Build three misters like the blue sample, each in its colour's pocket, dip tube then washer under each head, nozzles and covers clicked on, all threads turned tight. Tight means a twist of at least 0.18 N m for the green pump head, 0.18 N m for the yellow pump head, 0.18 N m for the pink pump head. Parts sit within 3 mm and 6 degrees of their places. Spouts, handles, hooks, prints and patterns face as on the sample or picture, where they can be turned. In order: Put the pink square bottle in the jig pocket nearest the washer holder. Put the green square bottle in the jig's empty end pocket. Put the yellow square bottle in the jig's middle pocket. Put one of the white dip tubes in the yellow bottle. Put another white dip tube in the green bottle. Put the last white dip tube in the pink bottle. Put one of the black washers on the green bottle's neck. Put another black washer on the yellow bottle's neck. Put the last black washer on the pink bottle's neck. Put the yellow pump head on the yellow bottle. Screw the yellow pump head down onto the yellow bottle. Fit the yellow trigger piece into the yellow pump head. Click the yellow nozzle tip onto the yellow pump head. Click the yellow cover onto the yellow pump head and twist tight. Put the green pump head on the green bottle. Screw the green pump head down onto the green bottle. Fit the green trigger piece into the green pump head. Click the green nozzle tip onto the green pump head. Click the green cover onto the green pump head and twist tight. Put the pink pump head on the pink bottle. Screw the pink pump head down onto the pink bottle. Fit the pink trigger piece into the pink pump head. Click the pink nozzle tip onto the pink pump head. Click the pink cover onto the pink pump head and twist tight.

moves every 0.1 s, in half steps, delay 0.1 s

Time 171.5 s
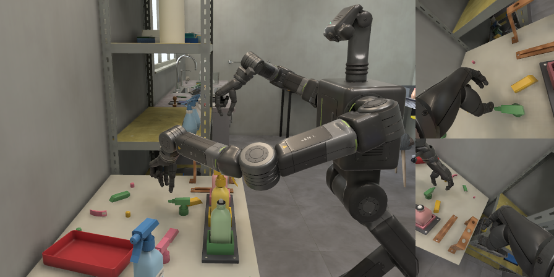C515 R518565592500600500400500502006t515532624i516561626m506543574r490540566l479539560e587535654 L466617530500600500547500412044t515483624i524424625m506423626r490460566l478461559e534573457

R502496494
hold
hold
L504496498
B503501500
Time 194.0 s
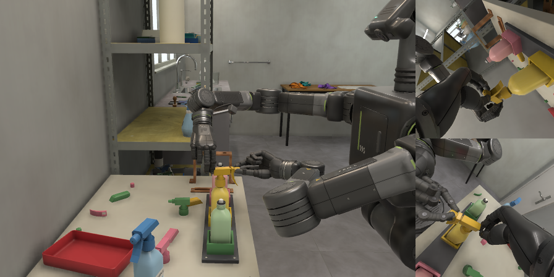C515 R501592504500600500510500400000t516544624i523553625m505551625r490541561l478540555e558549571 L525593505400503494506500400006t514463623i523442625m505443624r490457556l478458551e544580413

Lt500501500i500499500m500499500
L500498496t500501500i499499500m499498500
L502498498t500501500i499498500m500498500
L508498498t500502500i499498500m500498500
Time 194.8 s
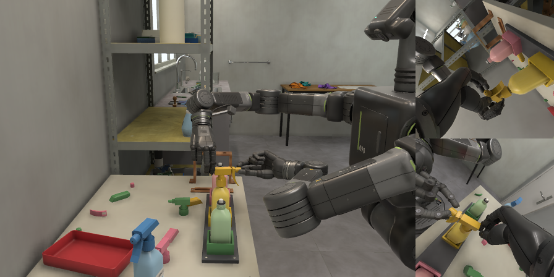C515 R501593504502600500511500401000t516544624i524553625m506551625r490541561l478540555e557549571 L529593505400503494506500400022t514471624i523434625m505434624r490459559l478459553e545582415

Le508516504
L506498498i500501500r500499503l500500503
L502496498r500500502
Lr500500502l500500502
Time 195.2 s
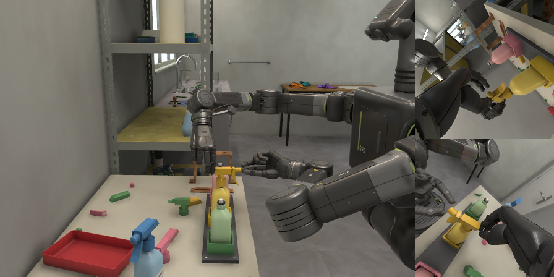C515 R501593504501600500511500401000t516544624i524553625m507551625r490541561l478540555e557549571 L531593505400503494506500400023t515472624i524434625m506434625r490459564l478461558e546584415

Rm499498499
L502498500500498500500t500496500i500504500m501505500l501500501
R504496498500498502500 L502498500500496502500e510514508
L502498502500494502500i500504500m500505500e514524510
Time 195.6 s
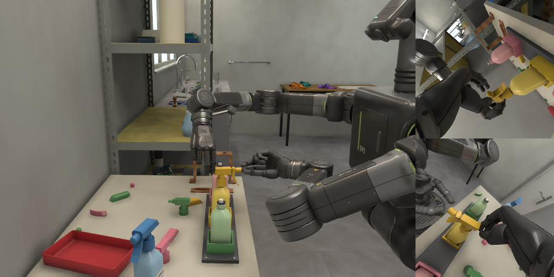C515 R501593504501600500511500401000t516544624i524553625m506551625r490541561l478540555e557549571 L531593505400502492508500400017t515469624i523437625m507438625r490460566l479461560e546585416

R506496498500496502500 L502500502500492504500t500497500i500504500m500505500e516526510
L502500502498492504500t500497500i500504500m500505500e516524512
R504496496500498502500 L500498502498494504500t500497500i500504500m500505500e516522510
R506498496500498502500 L498498500500496502500t500497500i500505500m500506500
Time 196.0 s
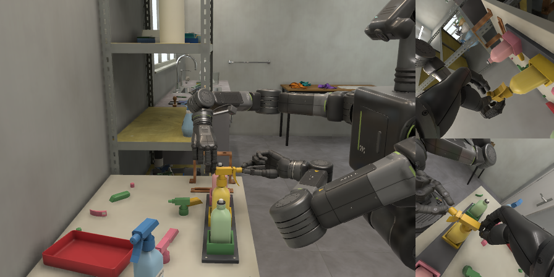C515 R502592504500600500513500401000t516544624i524553625m506551625r490541561l478540555e558549571 L531593506401500487513499401008t515466624i523442625m507444626r490460566l479461560e550590417

R510496498 L494498498t500497500i500505500m500506500e512518498
R510496500 L490498496t500497500i500505500e512518494
R512498500t500504499 L488500496t500499500i500501500m500502499e512520492
R514500500 L486500494t501493498i499502499m499504498r500500499l500500499e510514490
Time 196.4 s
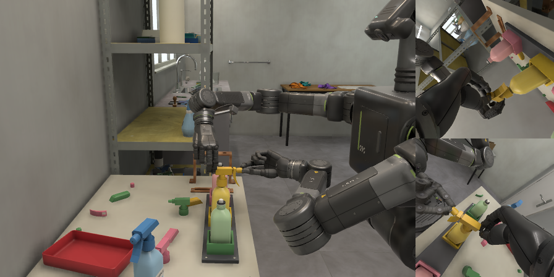C515 R503592504499600500513500401000t516543624i523553625m506551625r490541561l478540555e558549572 L530593506401500487513500401003t515465625i524446626m507448626r490460566l479461560e552593417

R518500500t500504499 L484500492r500500498l500500498e510514490
R520502500 L480498490e506508490
R522504500 L476500491r500500498l500500498
L474498489
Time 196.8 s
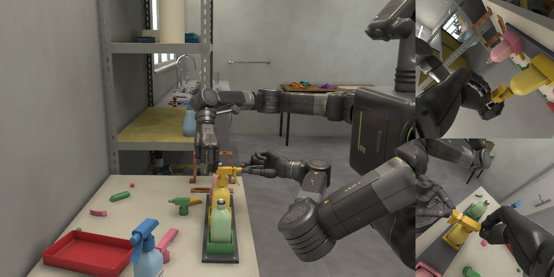C515 R504591504498600499512500401000t515543624i522552625m506551625r490541561l478540555e559549573 L530593507401500488512500401002t515463624i524445626m506447626r490460564l479461557e554596416

R520504502
hold
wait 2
R522504500t500503498 L472498487
R526504499i501500499 L468498487
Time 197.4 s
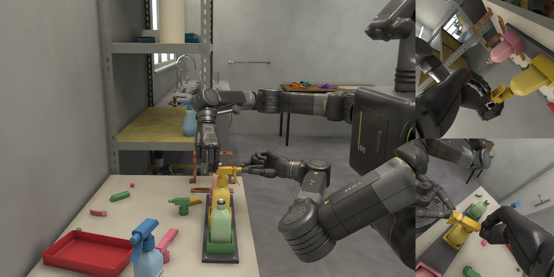C515 R504591504498600499512499401000t515543624i522553625m506551625r490541561l478540555e560549573 L530593507401500488512500401002t515462623i524444626m506446626r490460563l478461557e554596416

R528504501i501500500 L464498485
R528504501 L462498483
R528504501
Ri502498499 L462500483
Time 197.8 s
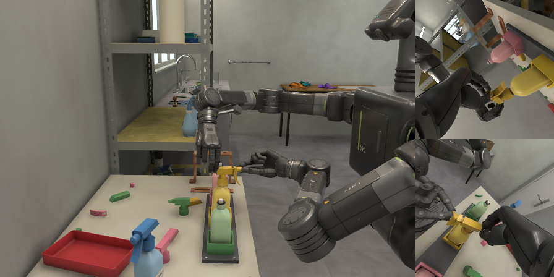C515 R505591504497600499512499401000t515543623i521554625m506550625r490541561l478540555e560549574 L529593507401500489511500401002t515461623i524442626m506445627r490460563l478461557e554596416

hold
L462500481498492502500
hold
hold
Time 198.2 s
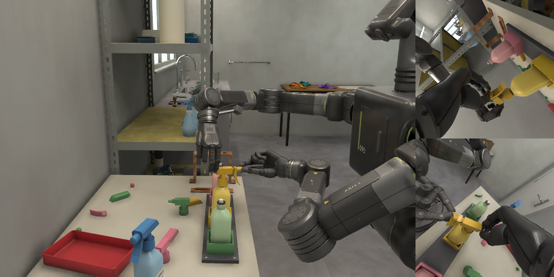C515 R505591504497600499511499401000t515543623i521555625m506550625r490541561l478540555e561549574 L529593507401500489511500401002t515460622i524442627m506445627r490460563l478461557e554596416

hold
R516506498 L474500483
R506506498 L486500484
R498504496 L496500488
R490504496 L506498492e512514500
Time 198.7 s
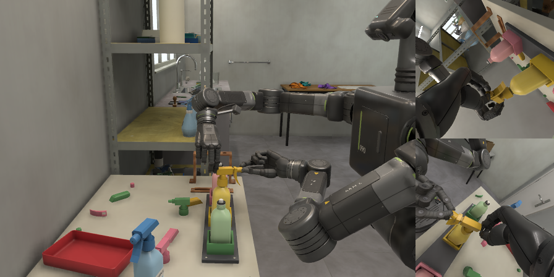C515 R504592504499600499513500401000t516543623i523554625m506550625r490541561l478540555e559549573 L530593506401500487513499401002t515462623i524443626m506446627r490460563l478461557e554596416

R488502496 L512498496e518522502
R488502496 L514500498t501494498i500503499m500504498e518522502
L512498500t500496499i500503499m500504498r500499499e510514502
hold
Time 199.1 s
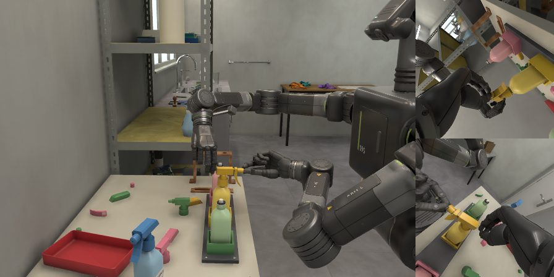C515 R501592503500600500514500401000t516543623i524553625m506550625r490541561l478540555e557550570 L532593506401500486514499401000t516460623i524447625m506448626r490459563l478461557e557600417

R502496498 Li499503499
hold
hold
hold
R512494498500500504500 Lt500498499i500500499m500503498
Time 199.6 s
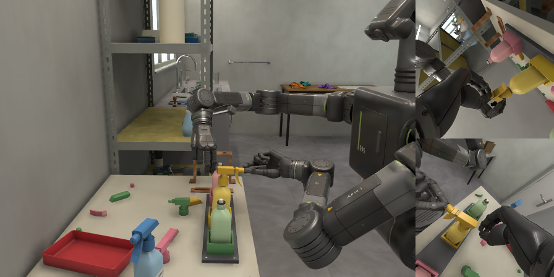C515 R501592503499600500514500401000t516543623i524553625m506550625r490541561l478540555e557550570 L532593506401500486514499401000t516460623i523448625m506448626r490459562l478461557e557600417

R522492500500500508500 Lt500504500i500495500m500495499r500501501l501500501
R520492500 Lt499511501i501488501m500488500r500501503l500500502
Lt499513501i501487501m500486500r500501503l500500502
Lr500500502l500500502
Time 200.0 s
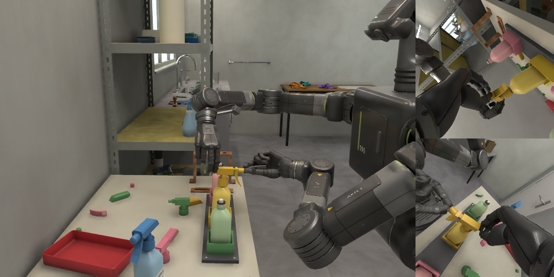C515 R504591504496600500514500401000t516543623i524553625m506550625r490541561l478540555e560549573 L532593506401499486514499401012t515467624i524439625m506440625r490460564l478461558e557600417

Rt500504500 L498500496i500496500r500500501
L490500494500500504500r500500501
L482500492500502508500
L486500492
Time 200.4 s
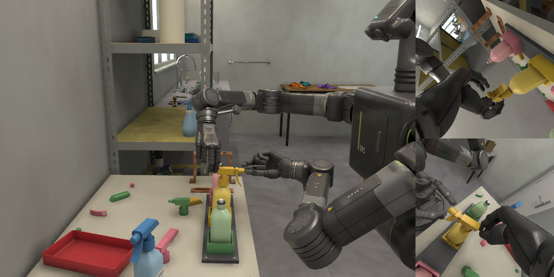C515 R504591503496600500514500401000t516544624i524554625m506550625r490541561l478540555e560549573 L531593506401499486514499401025t515473624i524433625m506434625r490460566l478461559e557600416

L494498494500500504500
hold
hold
hold
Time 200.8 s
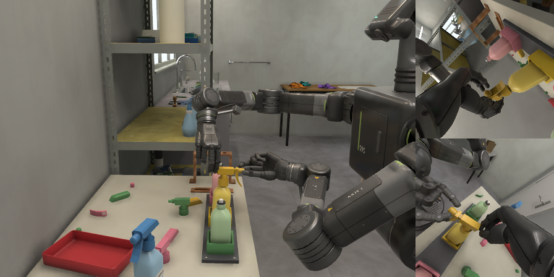C515 R504591503496600500514500401000t516544624i524554625m506551625r490541561l478540555e560549573 L529593505401496486514500401025t515473624i524433625m506434625r490460566l478461560e556599414

hold
Lt500498500i500503500m500503500
Lt500496500i500505500m500505500
Li500505500m500505500
Lt500496501i500505500m500505500
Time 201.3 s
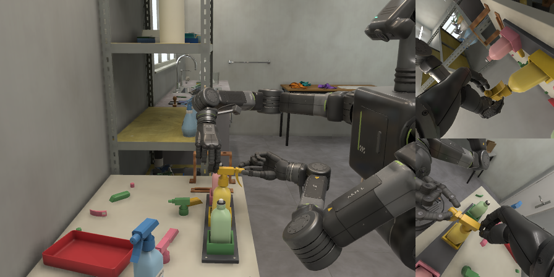C515 R504591503496600500514500401000t516544624i524554625m506551625r490541561l478540555e560549573 L529593505401496486514500401018t515470624i524438625m506438625r490460566l478461560e556599414

Li500505500m500505500
Lt500496500i500505500m500505500
Lt500499500i499500500m500505500
Lm500505499
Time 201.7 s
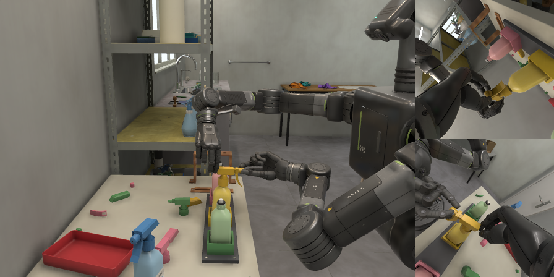C515 R504591503496600500514500401000t516544624i524554625m506551625r490541561l478540555e560549573 L529594505401496486514500401012t515469625i524440626m506444626r490460566l478461560e556599414

Lm500506499
Lt501490497i499507498m500503498r500500499l501500499
L502498498t502483495i499510498m499505497r500500497l501500497
Lt501487497i500506499m500503498
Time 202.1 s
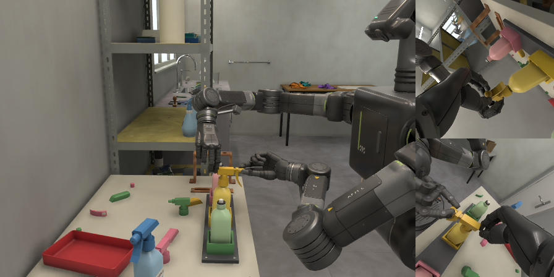C515 R504591503496600500514500401000t516544624i524554625m506551625r490541561l478540555e560549573 L529593505401496486514500401009t515468625i524441626m506446625r490460565l479461558e556599414

Lt501487497i499507498m500504498r500500497l501500497
Lt501487496i498509497m500506497r500500497
Lt501486495i498510496r500500497l500500498
Lt501485495r500500497l500500498
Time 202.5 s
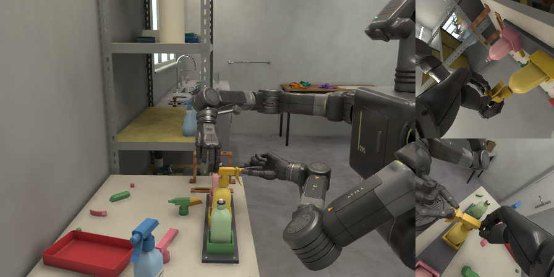C515 R504591503496600500514500401000t516544624i524554625m506551625r490541561l478540555e560549573 L529593505401495486514500401008t515466625i524441626m506445625r490460561l479461555e556599415

Lr500500497l500500498
Lr500499497l500499498
L500498498t502480492i497512495m499509495l500499498
L494498496t503478492m499510495
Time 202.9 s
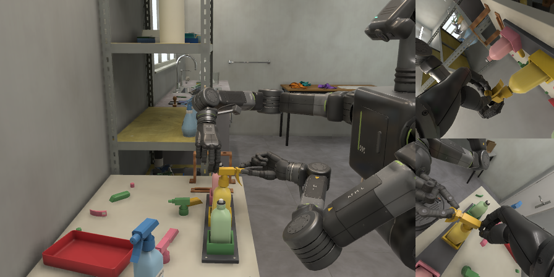C515 R504591503496600500514500401000t516544624i524554625m506551625r490541561l478540555e560549573 L529593505401496486514500401007t515466624i524442626m506446625r490460558l479460552e556599414

R504498498 L490496496t503478491i497513495r499499499l500499499
R506498498 L488498494t503477491i497514495m499511494
R510498500 L486498494500498500500t504475490i497515494m499512494r500499499l500499499
R514498500 L484498492i496516494r500498499
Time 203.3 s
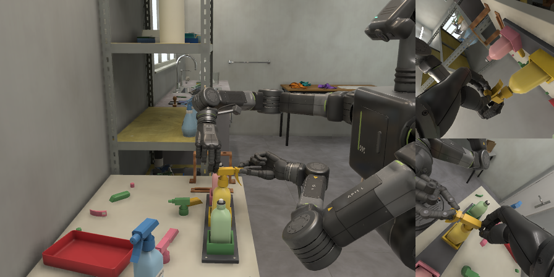C515 R504591504496600500513500401000t516544624i523554625m506551625r490541561l478540555e560549573 L528593505401496487513500401003t514463623i525441626m505449623r490459557l478459551e556599414

R502498498500500500500 L504498498500500500500i496518493m501507497
R500498496 Li496519492m501505497
L502498496
hold
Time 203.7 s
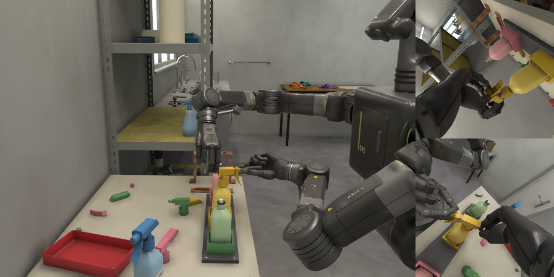C515 R504591503496600500513500401000t516544624i524554625m506551625r490541561l478540555e560550573 L528593505401496487513500401002t515462623i527441626m506450623r490457556l478458551e556599414

L500500496500498500500
hold
Lt504479491i493520491m500505497
R502498498 L498500496
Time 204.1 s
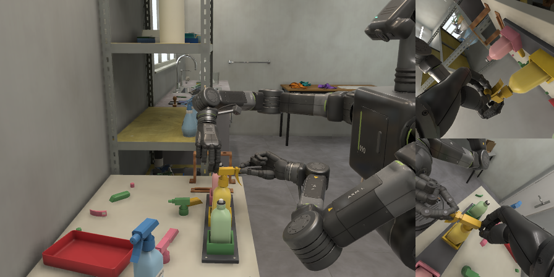C515 R504591503496600500513500401000t516544624i524554625m506551625r490541561l478540555e560550573 L528593505401496487513500401002t515462623i526440626m506450623r490457556l478458551e556599414

R504498498 L496500496
R508498498 L492498494i496520492m500503498
R510498500 L490498494t503479491i497522491
R512500500 L488498494500496498500
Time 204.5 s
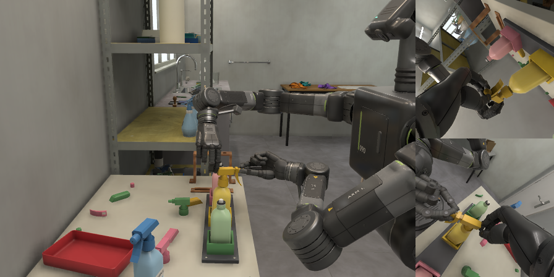C515 R504591504495600500513500401000t516544624i523554625m506551625r490541561l478540555e560550574 L528593505401496487513500401002t516462623i525439626m506450623r490457556l478458551e556599414

L488496498500484492500i495523490m500503499e519516524
L490496498502476492500e535530539
L490502498498480506500e529526527
L490506492496492520500e518520500
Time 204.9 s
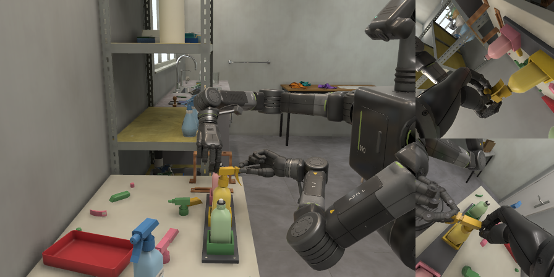C515 R505591504495600499513500401000t516544624i523554625m506551625r490541561l478540555e560550574 L528593506403498477523500403001t516462623i527440626m506451623r490457556l478458551e561603420

L490504488496508512500e509516470
L490498484500520496500i492522490m500502500e499506450
L490496482502526484500
L490496484502526486500
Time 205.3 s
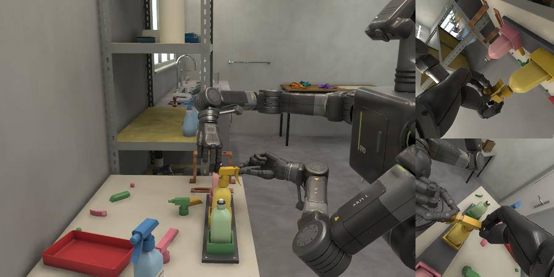C515 R505591503495600500513500401000t516544624i523554625m506551625r490541561l478540555e560550574 L528593505401497489511500401000t515461623i531444625m506450623r490457556l478458551e561605412

L490502488498516504500t503479491i491511496m499507496
L490506492496504520500
L492502498498488512500
L492498500500478498500t504482492i493517493
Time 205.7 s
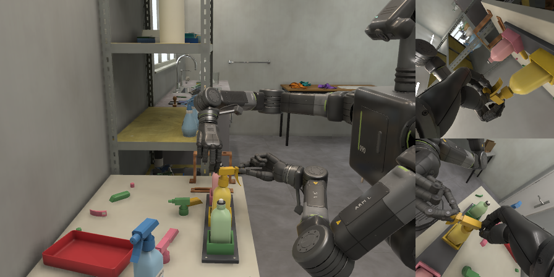C515 R505591503495600500513500401000t516544624i523554625m506551625r490541561l478540555e560550574 L527593505400492495505499400000t514459622i527439626m505450623r490457556l478458551e561604408

L492496500502480492500
hold
Lt503482492i495516494m500506496
hold
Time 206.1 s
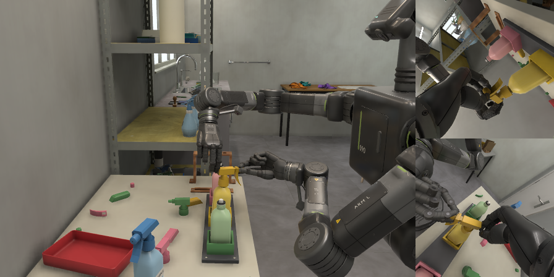C515 R505591504495600499513500401000t516544624i523554625m506551625r490541561l478540555e560550574 L527593506401496487513499401000t514459622i527439626m505450623r490457556l478458551e563606413

Li494518493
Lt503484493m500506497
R502498498 Lt501492497i497509497m500503498
R496498498502500500500 L494498494t501500500i501500500m501500500
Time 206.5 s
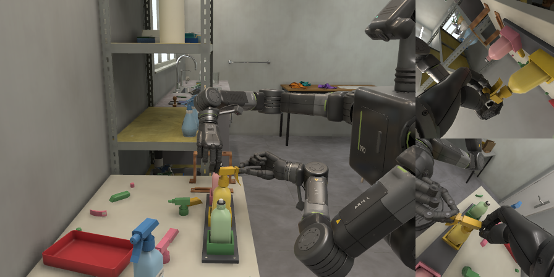C515 R505591503495600500513500401000t516544624i523554625m506551625r490541561l478540555e560550574 L527593506401496487513499401000t514459622i526438626m505450623r490457556l478458551e563606413

R494498496 L498498494t500501500i501499500m500499500
R498498496502498500500 L500498494t500502500i500499500m500498500
R500498498 L504500496t500502500i499499500m500498500
L508500498t500503500i499497499m500497500
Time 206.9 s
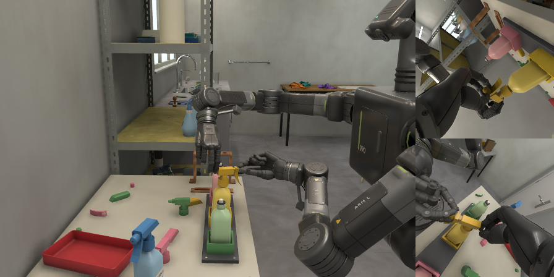C515 R504591503496600500514501401000t516544624i524554625m506551625r490541561l478540555e559550573 L527593505401496486514500401004t514461622i528436627m505448623r490457556l478458551e563606413

L518500502t500508501i498495499m500488501r500501502l500501501
L528500501t500508502i497497499m501485502r500502506l501502505
L532498503t501507502i496500499m501485502r500501504l500501504
L530498503t501504501i496504498m502489501l500501503
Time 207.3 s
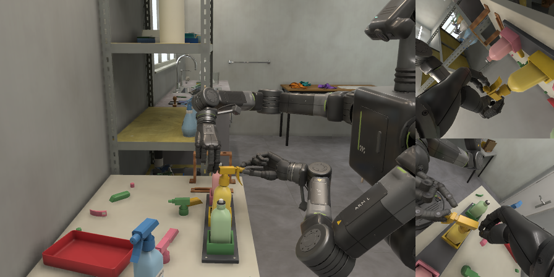C515 R503591503496600501514501401000t516544624i524554625m506551625r490541561l478540555e559550573 L531594506401496486514499401023t514469624i525430626m506433625r490459561l478460555e565608415

L520496502i498504499m501497501r500500502l500500502
Lt500502500i500502500m500504500
Lr500500502l501500502
Lm500504500r500500502
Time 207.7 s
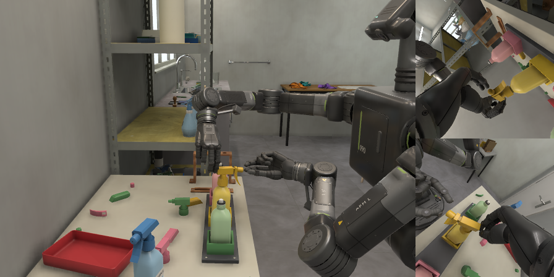C515 R504591503495600501514501401000t516544624i524554625m506551625r490541561l478540555e559550573 L534594506401496486514500401024t515472624i523434625m506432625r490459563l478460557e566608416

Lr500500502l500500502
Lr500500502l500500502
Lt500498500i500502500m500503500r500501502
R502498496500496500500 L500500500500496500500t500496500i500503500m500505500e496496512
R502498496500492500500 L496500504500492500500i500503500m500505500
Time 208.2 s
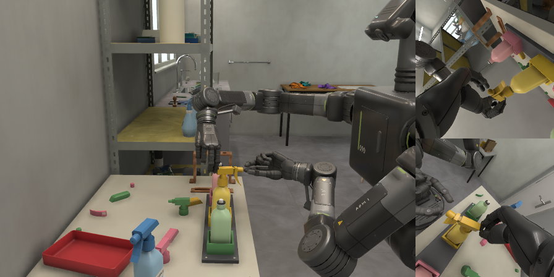C515 R504591503495600501514501401000t516544624i524554625m506551625r490541561l478540555e559550573 L534594506401496486514500401021t515471624i524435625m506436625r490459566l478461559e565608416

R502498496500490500500 L496500508500490500500t500497500i500503500m500505500
R502498496500490500500 L496498508500490500500t500497500i500504500m500505500
R502498496500490500500 L496498506500490500500t500497500m500505500
R502498496500490500500 L496498504502488500500t500497500i500504500m500505500
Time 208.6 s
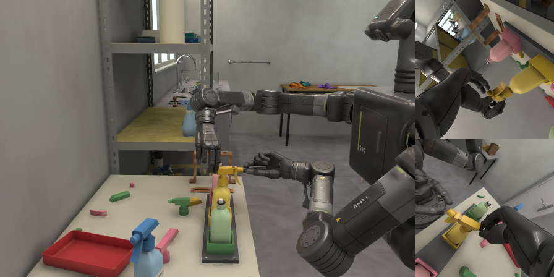C515 R504591503496600500520501402000t516544624i524554625m506551625r490541561l478540555e558550572 L533594507402496480520499402012t515467624i524439625m506442625r490460566l478461559e566608420

R502498496500490500500 L496500506502490500500t500497501i500504501m500505500
R504498496500490500500 L496500506500490500500t500496500i500504500m500505499
R506498498 L492500502t500495500i500505500m500503500
R510498500 L490498496t500494500i500506500m500499500
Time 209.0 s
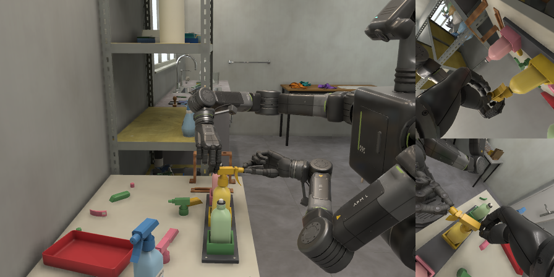C515 R504591503496600499527501404000t516544624i524554625m506551625r490541561l478540555e557550570 L531594509404496472528500404002t515463625i524444625m506449625r490460566l478461559e568608425

R512498500 L488498494t500494500m500499500
R514500502 L486498492t501493497i499503498m500504498
R516500502 L484498490t501494497i499504498m500506498r500500499l501500499
R518502504 L480498488t501493497r500500498l501500498
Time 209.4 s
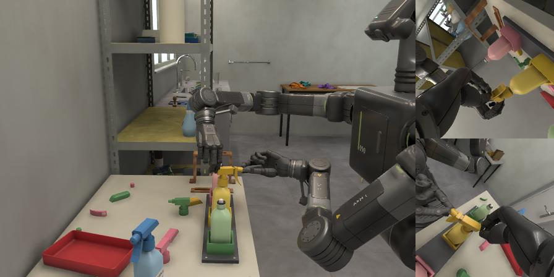C515 R504591503495600499527500404000t516544624i523554625m506551625r490541561l478540555e558550571 L531594509404496473527500404000t515460624i524447626m507447626r490460566l478461559e568608425

R520502504 L478500486t501491497i499505498m499507497r500500497l500500497
R522502506 L474500485t501490497r500500497
hold
Lt502488496i498506497m499509496r500499498l500499499
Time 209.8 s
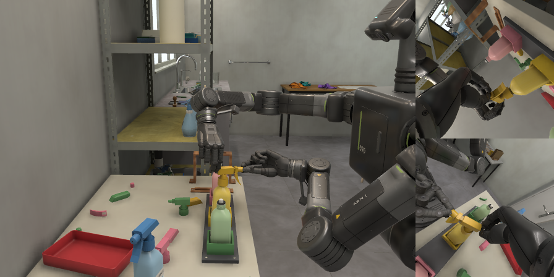C515 R505591503494600499526500403000t516544624i522554625m506551625r490541561l478540555e559551572 L531594510404496474526500403000t515459624i525446626m506446626r490460562l478461556e567608425

hold
Lt502487495i497508497m499511495l501500499
hold
R520502504 L472498483t502485494i498509497m500512494r500500499l500500499
R524504503 L470498481
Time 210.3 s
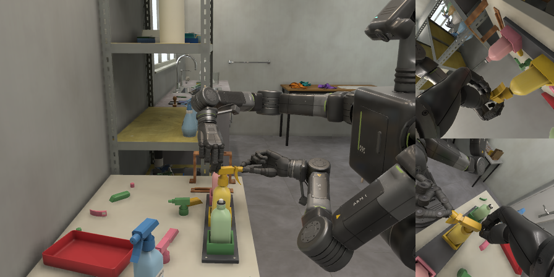C515 R505591503494600499526500403000t516544624i522554625m506551625r490541561l478540555e559551572 L531594510404496474526500403000t514458623i524446625m505445627r490459561l479460555e567608425

R526504503 L468498481t503483493i497510496m500513493r500499498l500499499
R528504505 L464500479
L461500477t502481492i496511495m498515492l500500499
hold
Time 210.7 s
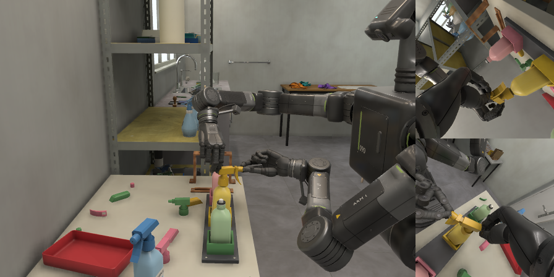C515 R506591503493600499525500403000t516544624i521555625m506551625r490541561l478540555e559551573 L531594510403496475525500403000t516458623i524446625m507444627r490458559l478459554e567608425

Lt503480491i497512495m498516492r499500499l500500499
Rt501515494i501491497m500492496 Lt504479491i497513495
Rt503526487i499486494m499487492r500501499l501501499 Lt504479490m501514492r500499499l501499499
Rt503529484i499484493m499486491r500501498l501501498 L468496479
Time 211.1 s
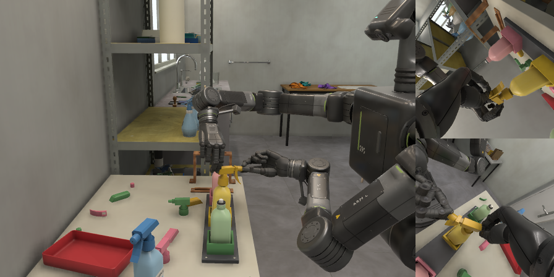C515 R506591503493600498525500403000t516545624i522555625m506550625r490541561l478540555e559551573 L530594510403497475525500403000t514454622i525443626m503453623r490458558l478459553e567608424

R514506504m498487492r500501497 L476498481t504480490i496518492r500499499l500500499
R504504502t503526486l500501498 L486500482
R496504500r500501498l500501498 L496498486t501479489i494520492m498508496r500500499l500500499
R492504498t502524487i496486494r499501498e490494488 L504498492i493516493r500500499
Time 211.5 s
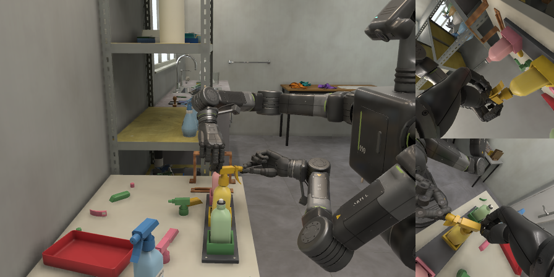C515 R505591503494600499526500403000t517549622i525553625m506545622r490542558l479541552e558551571 L531594509404497474526500404000t518452621i528446625m507454622r490457557l478459552e568608425

R490502496m499492495l500500499 L510496498m499508495
R490498496 L516498502t501488494i495510496m500504498
Rm499492495r500500499 Lt502487493i495512495r500500499
R500496496 Lt503485492i495513494m500504498
